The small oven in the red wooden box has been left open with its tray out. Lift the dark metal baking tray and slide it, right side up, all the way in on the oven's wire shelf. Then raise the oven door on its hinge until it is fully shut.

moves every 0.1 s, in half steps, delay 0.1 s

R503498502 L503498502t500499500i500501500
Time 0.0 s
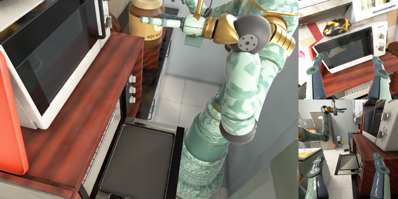C549 R528582457477507403403499523083t500451596i500549597e585620507 L507545347408507538538533586083t500550596i500451597e565602325

L507510500504496498500t500490500i500512500
L513530498510492492500t500488500
L515550497515486486500t500489500i500511500
L518564497519482483500t500492499i500510499
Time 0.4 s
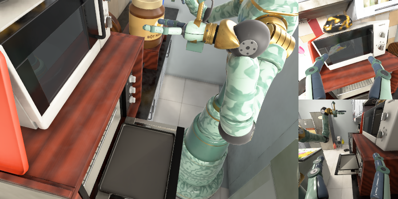C549 R528581457477507403403499523083t500451596i500549597e585620507 L508550346407509535536528589068t500540597i500461597e565605326

L521572496523480481500t500493500i500511500
L522574494523478481500i500511500
L520574493523478481500t500495500i500512500
L519572495521480480500t500494500i500512500
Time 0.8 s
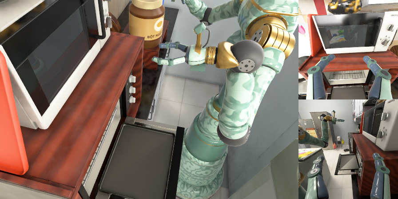C549 R528581457477507403403499523083t500451596i500549597e585620507 L512566345404518522524508597049t500532597i500472597e569617331

L521572496521480480500t500493500i500512500
L522572494523480481500t500492500i500505500e528548540
L520574493524480479500t500492500i500505500e528544542
L519574495524480479500t500488500i500504500
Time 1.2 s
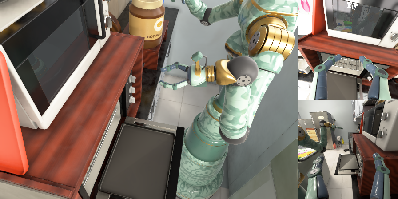C549 R528581457477507403403499523083t500450596i500549597e585620507 L516582343405529512509489599030t500524597i500483597e576628339

R503500499 L519572495523480481500t500492498i500514495
L520572493521480480500t500495500i500502500
L520572493521478480500t500491497i500512495
L520572493523478481500t500484494i500519490e534528545
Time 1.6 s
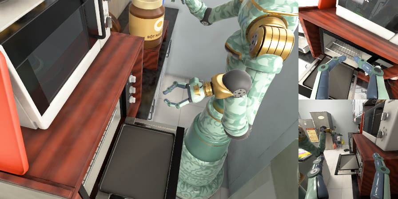C549 R528582457477507403403499523083t500450596i500549597e585620507 L520599341409542503491472596013t500515596i500491595e584636348

L518572492523480481500t500500501i500496502e530524548
L518574492523480481500i500490504e532520544
L518574492523480481500e531516542
L520572493521480480500e528514540
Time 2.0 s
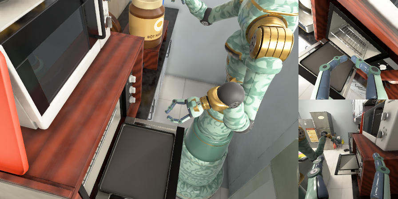C549 R528582457477507403403499523083t500450596i500549597e585620507 L523615340416555498471459587010t500512596i500491596e592641358

L520572493521480480500t500501500e524510538
L518574492523478481500e521508536
L518574492523478481500e517506533
L518572492523480481500e512504530
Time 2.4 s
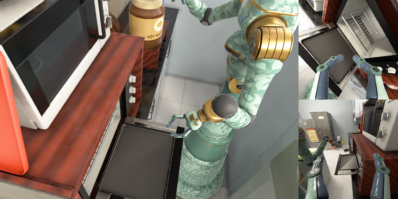C549 R528582457477507403403499523083t500450596i500549597e585620507 L527631338426567496452451573015t500513596i500487597e598644366

L518572492523480481500e510502527
L518574490524480479500e506502525
L518574490524480479500e502502520
L518572492521480480500e501502517
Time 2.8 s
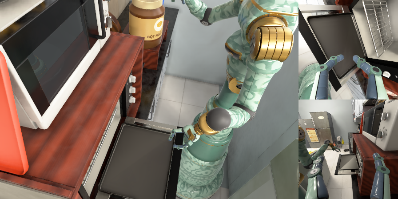C549 R528582457477507403403499523083t500450596i500549597e585620507 L531648336437578498435448555015t500514596i500487597e600645372

L518574492521478480500e498502515
L518574492523478481500e499500506
R503498499 L517572491523480481500e508498491
L518570490523480481500e506498485
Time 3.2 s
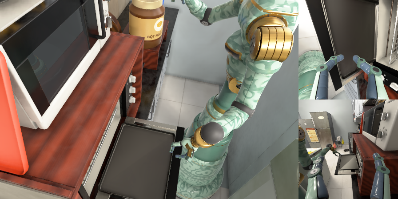C549 R528582457477507403403499523083t500450596i500549597e585620507 L535664335449586503420452535015t500514596i500487597e601645375

L517560491519484483500e504500486
L512544495513488489500e507498483
L508526498507492492500e508498486
Le502498492
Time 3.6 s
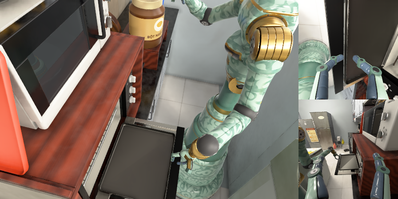C549 R528581457477507403403499523083t500450596i500549597e585620507 L537676334458590509412457520015t500514596i500487597e602644372

L501500498500500500500
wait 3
L503498499
L504498500
hold
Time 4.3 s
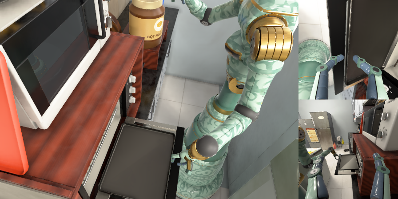C549 R528582457477507403403499523083t500450596i500549597e585620507 L537677334459591509412458520015t500514596i500487597e603644371

L503498499
hold
hold
L498504499501500498500
L494512499500500496500
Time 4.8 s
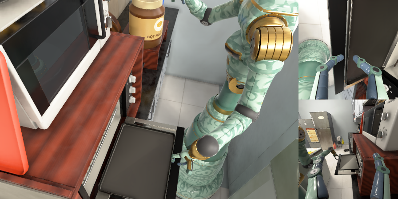C549 R528581457477507403403499523083t500451596i500549597e585620507 L538677334459591509411458520015t500514596i500487597e603644371

L488520500499500495500e494498487
L486526501497500494500e497496477
L487526502498502492500e495496476
L488524500500502493500e491498481
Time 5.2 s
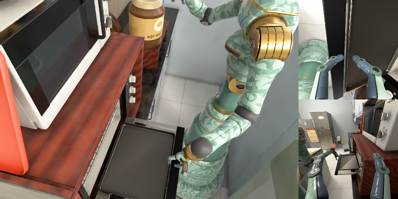C549 R528582457477507403403499523083t500450596i500549597e585620507 L535681334463593508410462520015t500514596i500487597e602644368

L490516501499500495500e492498486
L490508501e495498488
L489504503e495496488
L489504503e494496487
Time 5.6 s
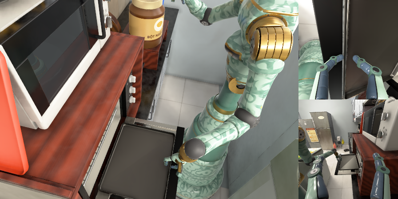C549 R528582457477507403403499523083t500450596i500549597e585620507 L532685334467594507408466521016t500514596i500487597e601643364

L492506502e496498486
L495510501e498498487
hold
L500504500i500496501
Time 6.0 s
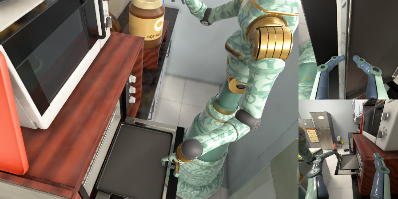C549 R528581457477507403403499523083t500450596i500549597e585620507 L530686334467594507408466521013t500514596i500490596e600643361

hold
Lt500495500i500497501
hold
Lt500495500
Lt500495500
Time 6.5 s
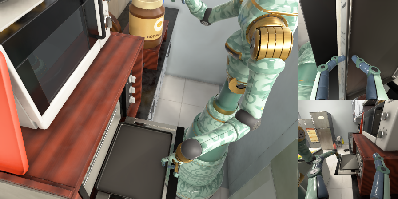C549 R528582457477507403403499523083t500450596i500549597e585620507 L530686334467594507408466521009t500510597i500490595e600642361

Lt500495500
Lt500495500
Lt500498499i500501501
Lt500490494i500514494
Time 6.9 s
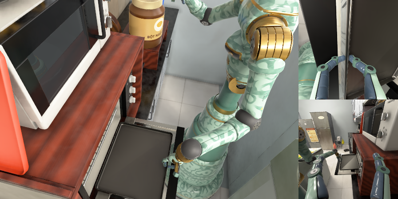C549 R528582457477507403403499523083t500450596i500549597e585620507 L530686334467594507408466521003t500505597i500490595e600642361

Lt500481486i500527482
Lt500476479i500532471
L503496499501500503500i500531472
L505492499502500508500t500476479i500531472
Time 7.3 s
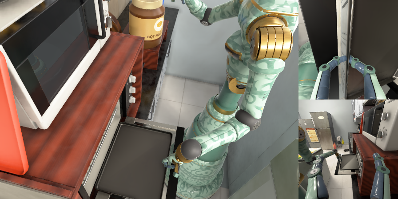C549 R528582457477507403403499523083t500450596i500549597e585620507 L530687334467594507408466521000t500503595i500494595e600642361

L508488498504500514500
L510484499505500519500
L512478500505500524500
L513470498506500529500
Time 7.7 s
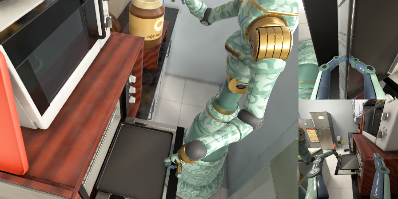C549 R528581457477507403403499523083t500450596i500549597e585620507 L531685334459591510412458520000t500503595i500493595e603642362

L514454496506500529500
L514434496506500525500
L510428499503500518500e517496503
L505430499503500511500
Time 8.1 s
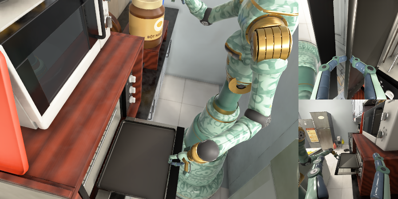C549 R528581457477507403403499523083t500450596i500549597e585620507 L533675334443581513421442518001t500505596i500493594e610641363

L503444499
L503464499500500504500t500473477i500531474
L503480499500500504500
L502490501
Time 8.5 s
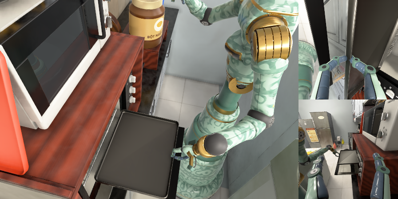C549 R528582457477507403403499523083t500450596i500549597e585620507 L534664334440579513423438518001t500505596i500493594e612641362

hold
hold
hold
L485496503
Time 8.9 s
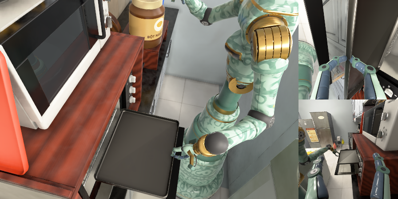C549 R528582457477507403403499523083t500450596i500549597e585620507 L534663334439578514424438517001t500505596i500493594e612641362

L465498507
L441498514
L420498518501500505500e429510498
L406500521e416508501
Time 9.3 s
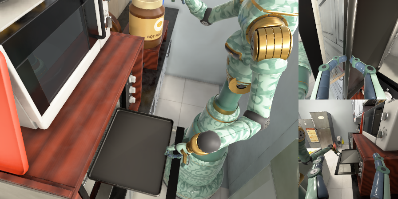C549 R528581457477507403403499523083t500450596i500549597e585620507 L526663335439578514424438517001t500505596i500493594e606642361

L401500523e411502501
L400500524e409494500
L400502524499500502500e408488502
L401502523500500500500e407480503
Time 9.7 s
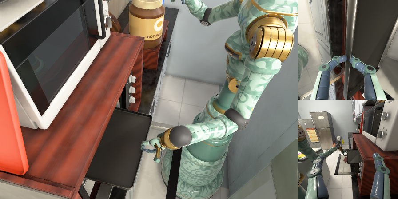C549 R528582457477507403403499523083t500450596i500549597e585620507 L504664340439578514424437517001t500505596i500493594e587642361

L402502524e411472496
L413500521500500500500e425466481
L430500517498500499500e437464477
L441502514498498499500e443464483
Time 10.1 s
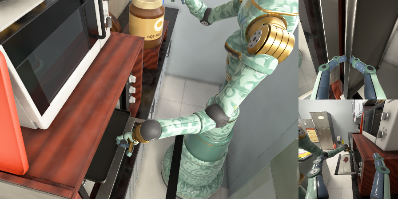C549 R528582457477507403403499523083t500450596i500549597e585620507 L483665345440579514423439518001t500505596i500493594e568636359

L449502512499498497500t500478483i500525483e446464489
L463500508499500497500t500492496i500510496e455470494
L475498506t500501500i500499500e468476500
L482496508t500503500i500497500e475480499
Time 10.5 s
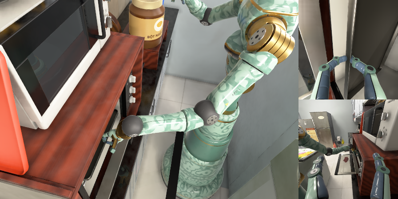C549 R528582457477507403403499523083t500450596i500549597e585620507 L471667348443581513421442518001t500505596i500493594e557629357

L483494506t500504500i500496500e477482500
L481496505501500505500t500504500
L478496506502500508500
L477496507504500514500i500499500
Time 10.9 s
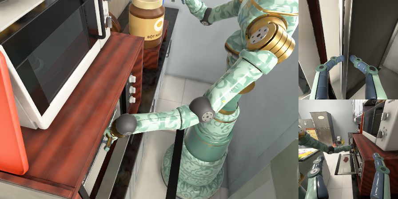C549 R528581457477507403403499523083t500450596i500549597e585620507 L466666349442580513422440518009t500508596i500489595e553625357

L474494508503500518500
L473492507505500519500
L473490507505500519500i500501500
L478492506503500515500i500502500
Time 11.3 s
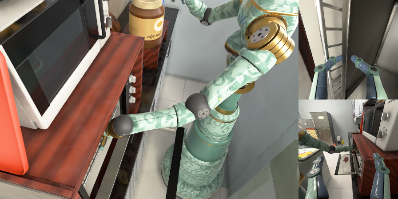C549 R528581457477507403403499523083t500450596i500549597e585620507 L460665350433572515429431516012t500510596i500487595e550623359

L485496505502500513500
L494496503i500503500
hold
hold
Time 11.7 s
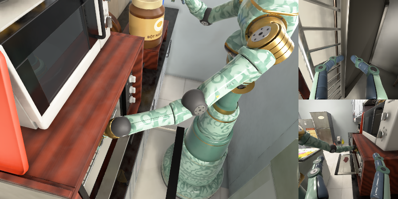C549 R528582457477507403403499523083t500450596i500549597e585620507 L456664351427566516436425515012t500510596i500487595e547621360

hold
Li500503499
hold
L503496502
Li500502499
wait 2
L531494495506496501500
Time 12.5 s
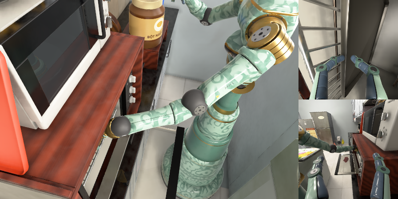C549 R528581457477507403403499523083t500450596i500549597e585620507 L456664351427566516436425515010t500510596i500489595e547621360

L562492490512490503500
L588490485518486501500t500503500i500500501e593566485
L602492484523484500500i500499502e600560492
L607496489527480502500t500503500i500498502e602550497
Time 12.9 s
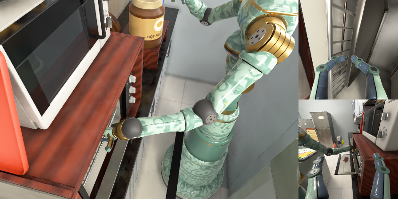C549 R528581457477507403403499523083t500450596i500549597e585620507 L467663349425564517436424504009t500510596i500490594e560631357

L603502496530480501500i500498501e598538507
L600504496530480501500i500498501e593530516
L598504495530480501500
L598504495530480501500
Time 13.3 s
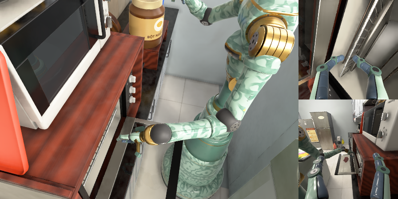C549 R528581457477507403403499523083t500450596i500549597e585620507 L489664347422560519437425479014t500513596i500488596e583640358

L600506496530480501500
L600508496530480501500
L597508497531480502500
L595512496531480502500e576494540
